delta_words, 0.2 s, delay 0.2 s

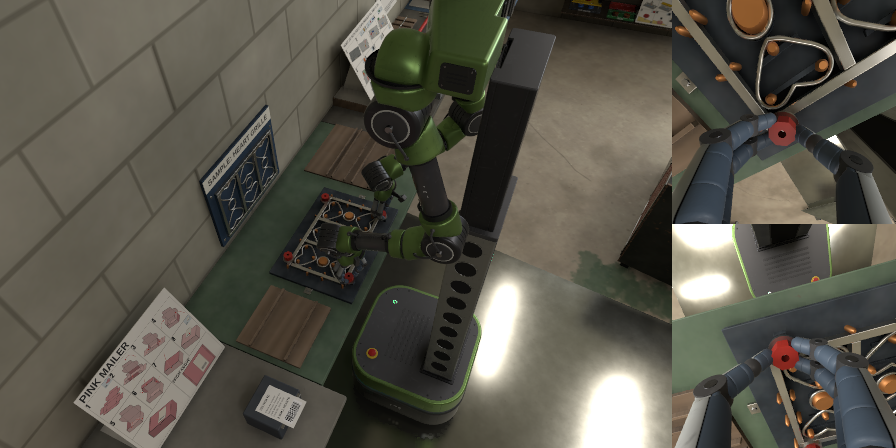R 114 1363 1201, -4 100 -6, -55 -7 -83, 18, tips 0 -19 144, 12 16 146, -12 16 146. L -7 1364 934, -7 100 -2, 90 7 44, 18, tips 0 18 144, 12 -17 146, -12 -17 146. Base. Camera 2211, -3 76 65, 100 4 0

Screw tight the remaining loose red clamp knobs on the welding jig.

R right 1 near 1 cw 53 close 15t500518493i500484494m500486495 L up 1 near 1 tipnear 1 cw 59 close 14t500478490i500517493m500515494 B500500500
